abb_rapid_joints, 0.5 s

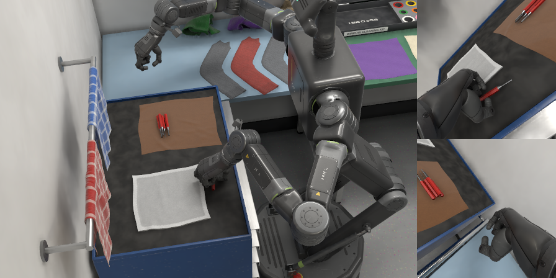R joints 88 61 -72 92 84 -67 6, 550 -309 1043, 0 0 -100, 91 42 0, 8, tips 18 30 107, 18 64 108, 7 43 74, -9 40 65, -21 39 59. L joints 63 62 -60 136 51 -83 60, 394 203 962, -1 0 -100, -99 15 1, 12, tips 17 -28 107, 18 -66 108, 7 -44 74, -10 -40 66, -21 -39 60. Torso joints 295. Base. Camera 474 1300 2286, -5 -70 -72, -99 13 -6
T_ROB_R: MoveAbsJ [87.8,60.6,-72.2,91.9,84.1,-67.3,6.3], vmax, fine, tool0;
T_ROB_R: g_MoveTo 8.2;
T_ROB_R: Set_thumb [17.5,30.3,106.6];
T_ROB_R: Set_index [17.6,63.5,107.8];
T_ROB_R: Set_middle [6.6,43.4,74.1];
T_ROB_R: Set_ring [-9.5,40.3,65.5];
T_ROB_R: Set_little [-21.3,39.3,59.3];
T_ROB_L: MoveAbsJ [62.6,62.4,-60.4,136.1,51.2,-82.7,60.0], vmax, fine, tool0;
T_ROB_L: g_MoveTo 11.8;
T_ROB_L: Set_thumb [17.3,-28.1,106.6];
T_ROB_L: Set_index [17.6,-66.1,107.9];
T_ROB_L: Set_middle [6.6,-43.6,74.0];
T_ROB_L: Set_ring [-10.0,-39.9,65.9];
T_ROB_L: Set_little [-21.3,-39.2,59.7];
Set_torso [295.0];
Set_base [0.0,0.0,0.0];

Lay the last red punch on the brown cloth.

T_ROB_R: g_MoveTo 8.0;
T_ROB_R: Set_thumb [17.5,30.4,106.6];
T_ROB_R: Set_index [17.4,64.1,107.6];
T_ROB_R: Set_middle [6.5,43.4,73.9];
T_ROB_R: Set_ring [-9.5,40.4,65.6];
T_ROB_R: Set_little [-21.1,39.3,59.3];
T_ROB_L: MoveAbsJ [61.6,62.4,-61.0,136.2,49.8,-82.0,60.3], vmax, fine, tool0;
T_ROB_L: g_MoveTo 11.4;
T_ROB_L: Set_thumb [17.3,-28.0,106.6];
T_ROB_L: Set_index [17.6,-65.6,107.8];
T_ROB_L: Set_middle [6.6,-43.6,74.1];
T_ROB_L: Set_ring [-10.0,-39.8,65.9];
T_ROB_L: Set_little [-20.5,-38.4,59.1];
